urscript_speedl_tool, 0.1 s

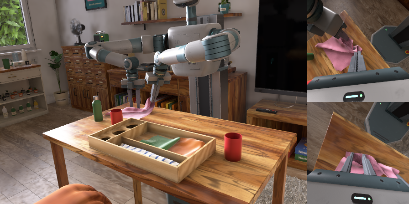R -136 447 1447, 0 100 0, 95 0 -32, 34. L -26 387 1373, -25 91 33, 92 11 38, 2. Base. Camera 460, -2 28 96, 100 6 0

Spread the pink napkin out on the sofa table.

speedl(in_tool([0.000, 0.000, 0.000, 0.00, 0.00, 0.00]), a=5) # right
rq_move(187) # right
speedl(in_tool([0.000, 0.000, 0.000, 0.00, 0.00, 0.00]), a=5) # left
rq_move(255) # left
set_base([0.000, 0.000, 0.00])
